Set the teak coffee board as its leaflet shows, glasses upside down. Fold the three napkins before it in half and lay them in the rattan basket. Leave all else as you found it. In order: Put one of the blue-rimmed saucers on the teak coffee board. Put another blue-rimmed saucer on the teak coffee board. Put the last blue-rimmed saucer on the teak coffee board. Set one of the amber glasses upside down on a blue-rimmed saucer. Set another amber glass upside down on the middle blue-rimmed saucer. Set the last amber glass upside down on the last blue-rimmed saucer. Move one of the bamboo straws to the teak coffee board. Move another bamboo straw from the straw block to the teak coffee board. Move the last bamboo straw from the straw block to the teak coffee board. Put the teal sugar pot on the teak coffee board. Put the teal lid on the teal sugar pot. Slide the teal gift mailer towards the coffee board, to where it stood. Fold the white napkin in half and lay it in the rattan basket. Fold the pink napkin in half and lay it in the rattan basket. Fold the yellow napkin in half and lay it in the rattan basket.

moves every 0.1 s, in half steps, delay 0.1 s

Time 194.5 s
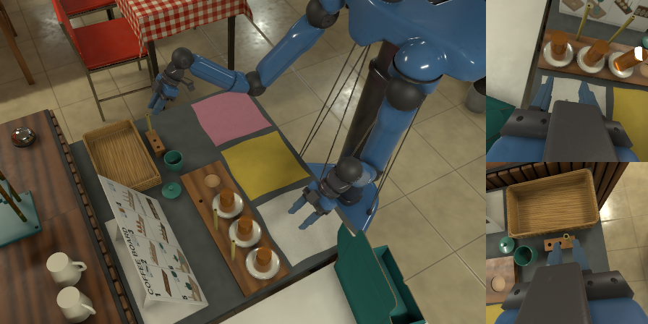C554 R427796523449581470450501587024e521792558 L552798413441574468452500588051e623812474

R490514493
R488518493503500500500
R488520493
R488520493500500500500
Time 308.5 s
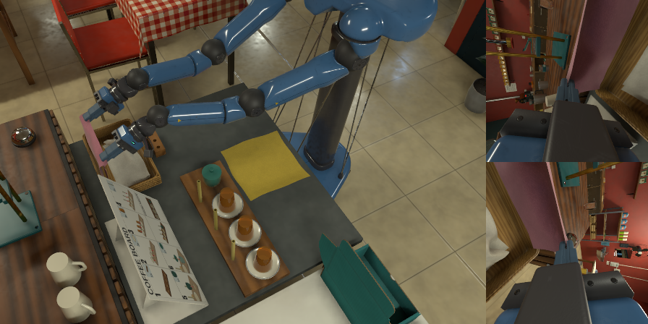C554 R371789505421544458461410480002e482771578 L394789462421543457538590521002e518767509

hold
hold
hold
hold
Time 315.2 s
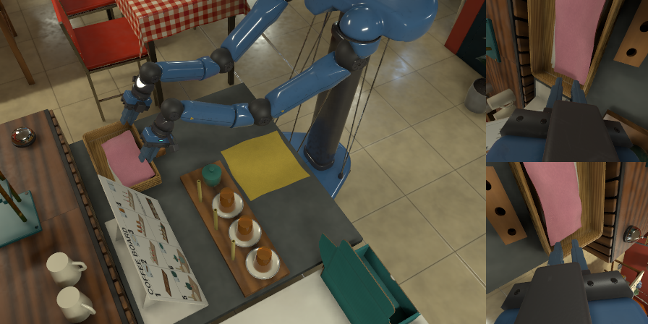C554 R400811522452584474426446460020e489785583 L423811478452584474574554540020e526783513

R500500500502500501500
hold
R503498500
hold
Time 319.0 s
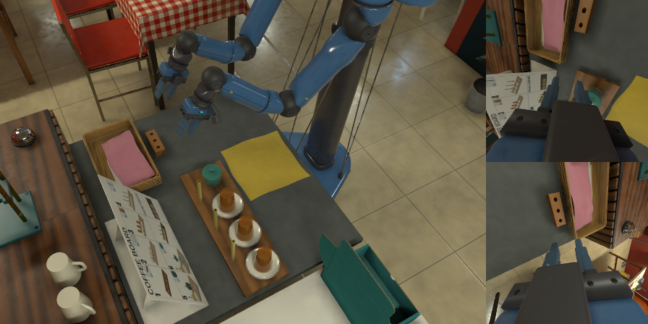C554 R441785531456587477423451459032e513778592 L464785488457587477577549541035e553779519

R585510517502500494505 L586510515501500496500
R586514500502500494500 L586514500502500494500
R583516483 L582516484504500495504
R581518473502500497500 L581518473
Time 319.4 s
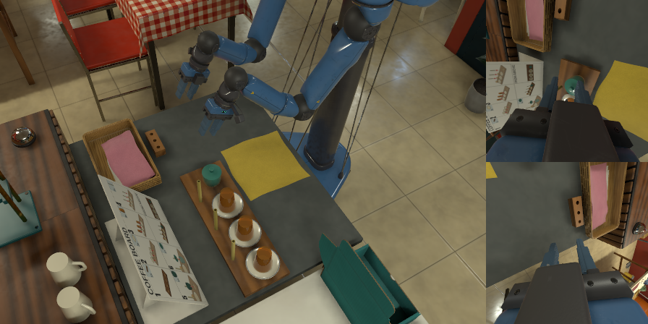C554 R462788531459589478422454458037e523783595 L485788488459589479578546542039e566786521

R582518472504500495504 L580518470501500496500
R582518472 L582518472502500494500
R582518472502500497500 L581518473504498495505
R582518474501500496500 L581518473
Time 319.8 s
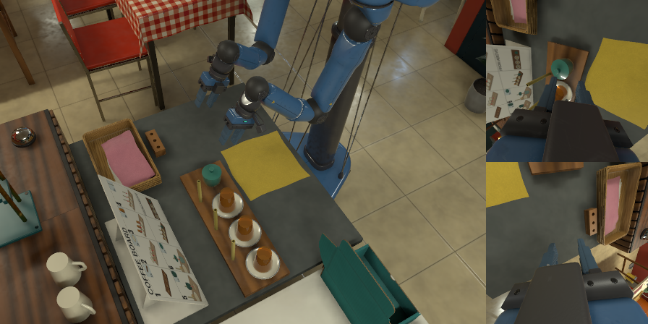C554 R478792525461590480421456458041e531785595 L501791482461590480579544543044e579790522

R581516473501500496504 L581518473501500496500
R582518472501500496500 L581518473
R579522472504500495500 L579520472501500496500
R572536474504500491500 L573536473504500491500
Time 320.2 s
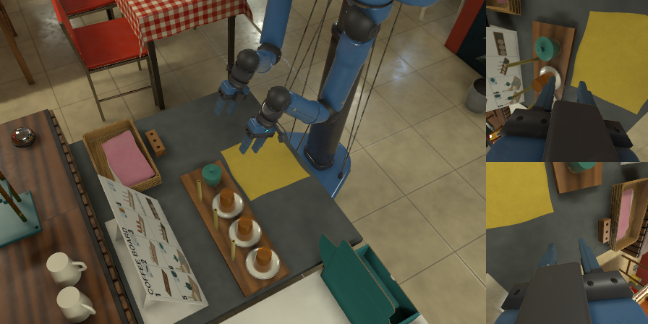C554 R498797518464592482419460457045e537786594 L521797475464591481580541543044e590792526

R568550476506500485500 L567550475506500485503
R564558478509500482500 L561558476509502482500
R561558479509500482500 L560560477509502482500
R557562488509502482500 L555564487510500480500
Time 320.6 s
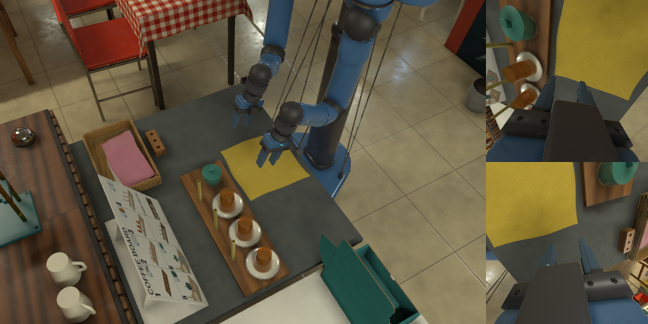C554 R510808514475596487415472456045e540785593 L533808471474596487585529544047e595792529

R550564497510502480500 L550566497510500480500
R536554505509500482500 L536554505509500482500
R524538508506500485500 L524538508506500485500
R511520506503500490500 L511520506
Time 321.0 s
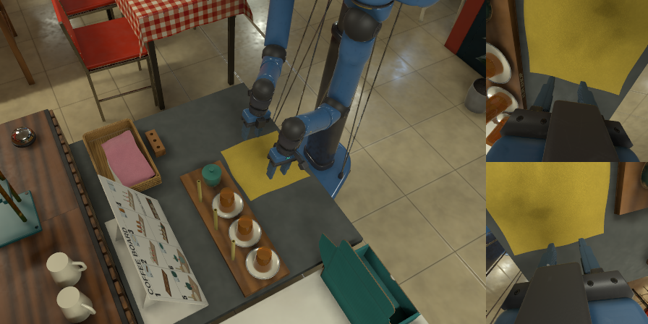C554 R519820515488599494412486455045e541785593 L541820471487599494588514546047e597792531

L503506502501500496500
hold
hold
hold
R500506503501498498500 L499504502501500498500
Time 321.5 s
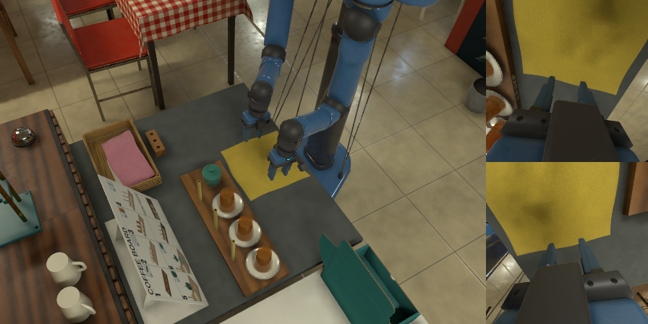C554 R519821515489599494412488455045e541785593 L542821471489599494588512546047e597792531

R502512504504498495500 L500512503504500495500
R504518505506500492500 L502518504504500491500
R502522507506500489500 L502522507506498489500
R502526507506498489500 L502524507506498489500
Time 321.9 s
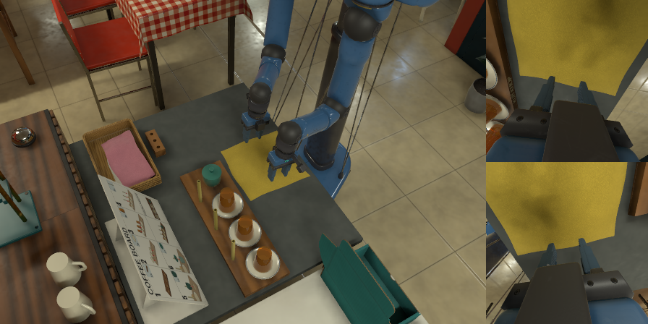C554 R520824516494600497411493454045e540785593 L542824472494600497588506546047e596792529

R504526505504498491500 L504526505504500491500
R503524502502500494500 L503526502
R499522502 L502524501
R500520500 L502518501
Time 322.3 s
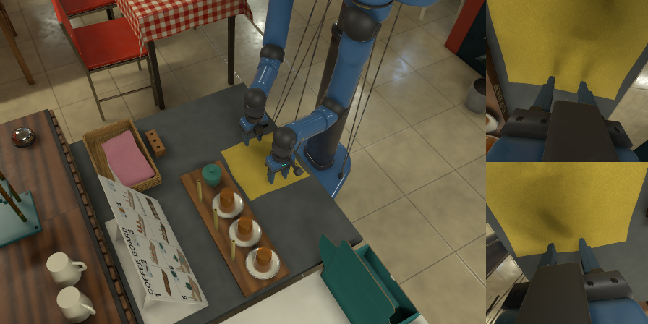C554 R520830517500600500412500453045e539785593 L543830473500600500588500547047e596792529

R500514500 L500512500
L500506500
R500502500
hold
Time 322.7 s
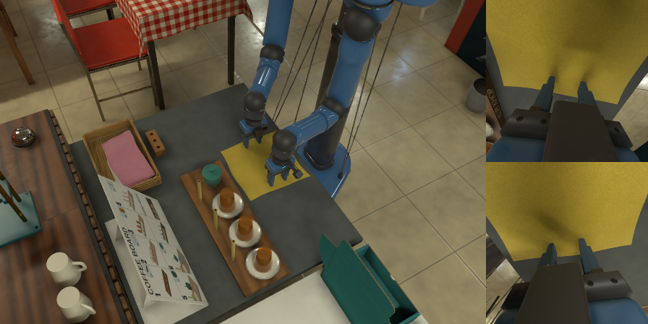C554 R520832517500600500412500453045e539785593 L543832473499600500588501547047e596792530

hold
L500500500
R500502500 L500502500
R500506500 L499504502
R500506500 L499504502
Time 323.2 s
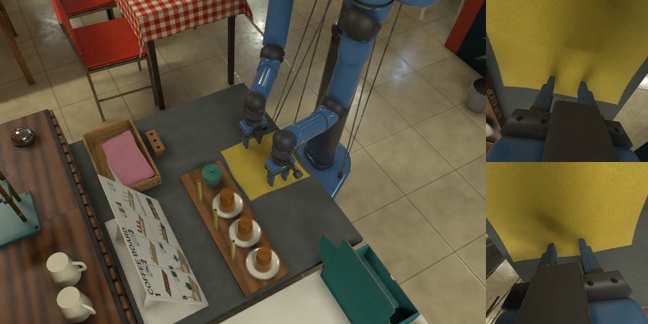C554 R520833516500600500412500453045e539785593 L543833473499600500588501547047e596792530

R500506500 L500504500
R502508501 L500504500
L500504500
L500506500500500500497
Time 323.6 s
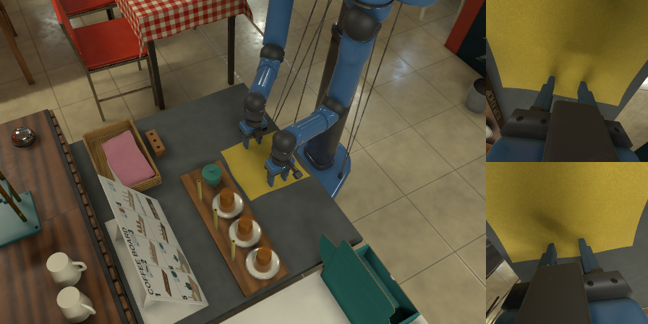C554 R520833516500600500412500453045e539785593 L542833473499600499588501547047e596792530

hold
hold
L500506500500500500509
hold
hold
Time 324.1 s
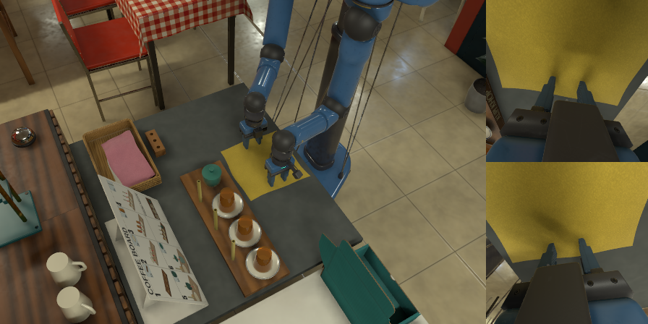C554 R520833516500600500412500453045e539785593 L543833473500600499588500547044e596792530

hold
hold
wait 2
R500508500500500500496 L500504500502500501496
hold
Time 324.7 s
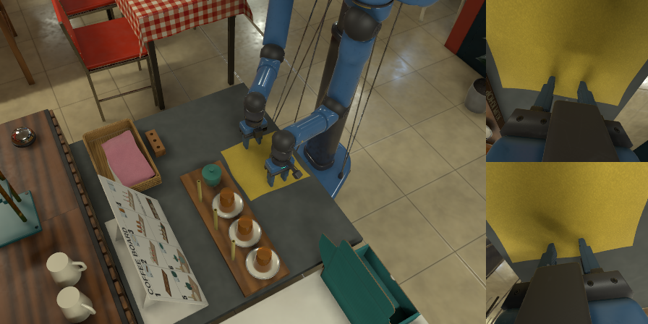C554 R520833516500600500412500453045e539785593 L543833473500600500589500547046e596792530

L500506500
hold
R499506502
L498504499
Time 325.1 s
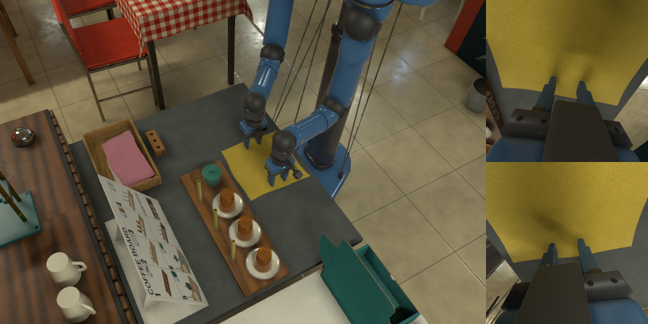C554 R520833517500600500412500453041e539785593 L543833473500600500588500547042e596792530

R500508500500500500496 L498504499500500500495
L498506499
hold
hold
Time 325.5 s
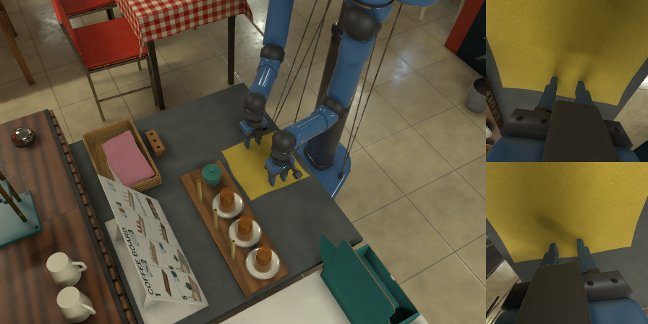C554 R520833517500600500412500453038e539785593 L543833473500600500588500547038e596792530

R497508500500500500496 L498504499500500500496
L498506499
hold
hold
R499508502500500500495 L498506499502500501496
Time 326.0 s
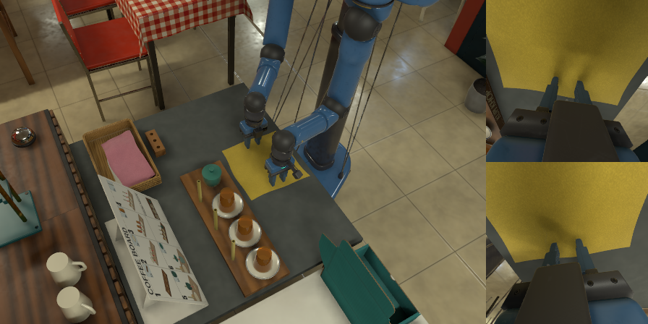C554 R520833517500600500412500453034e539785593 L543833473500600499588500547034e596792530

hold
hold
hold
R497508500502500501496 L498504499500500500495
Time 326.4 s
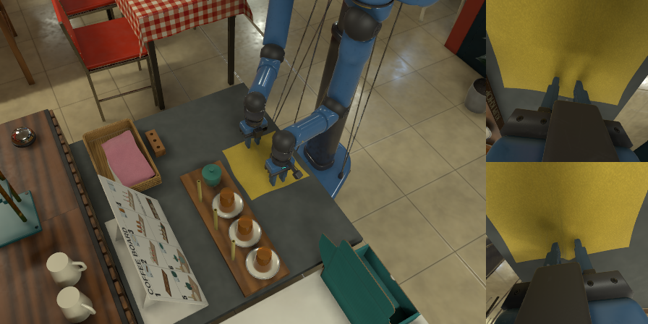C554 R520833517500600500412500453030e539785593 L543833473500600500588500547031e596792530

hold
L500506500
hold
R500508500500500500495 L498506499500500500496
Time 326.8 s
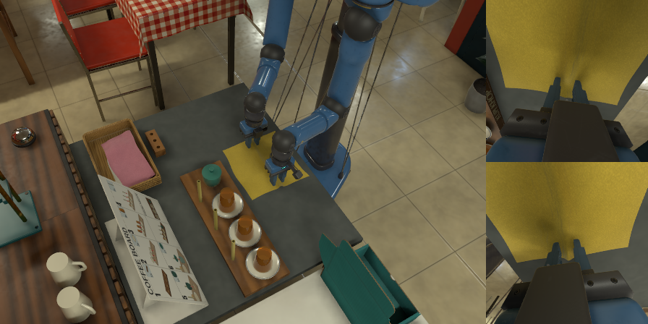C554 R520833517500600500412500453022e539785593 L543833473500600500588500547023e596792530

hold
hold
hold
R497508500500500500496 L498508499500500500496
hold
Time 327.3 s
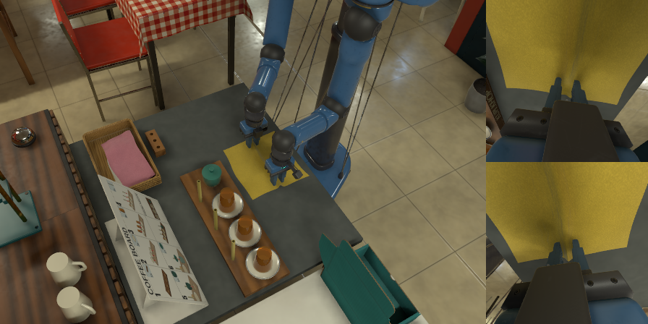C554 R520833517500600500412500453019e539785593 L543833473500600499588500547020e596792530

L500506500
hold
R499508502500500500495 L498506499502500501495
hold
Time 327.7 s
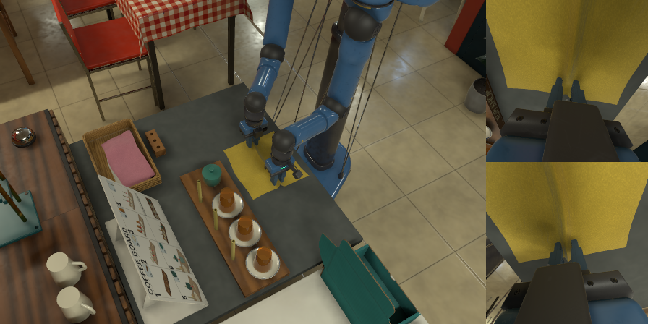C554 R520833516500600500412500453015e539785593 L543833473500600500588500547015e596792530

hold
L498508499
R499508502503500500496 L498508499500500500496
L498506499
hold
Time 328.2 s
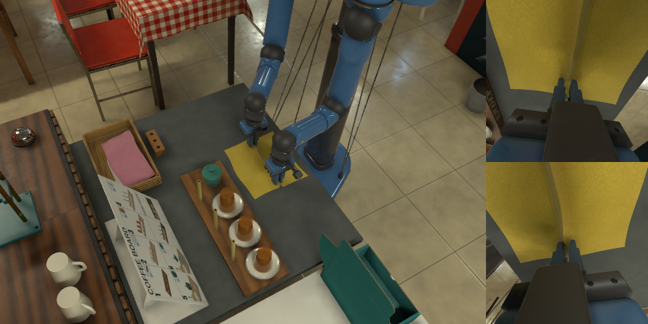C554 R520833516500600500412500453011e539785593 L543833473500600500588500547012e596792530

hold
R500510503500500500497 L500506500500500500497
L500506500500500500497
R500508503
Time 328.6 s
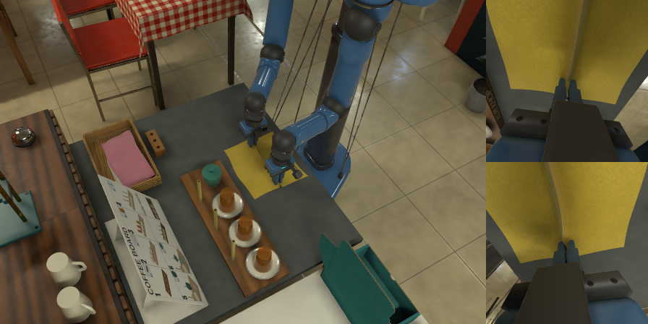C554 R520833516500600499411499454007e539785594 L543833473500600499588501547009e596792530

hold
R500508503503500500497 L500508500502500501497
hold
R500508503503500500505 L498506499500500500503
hold
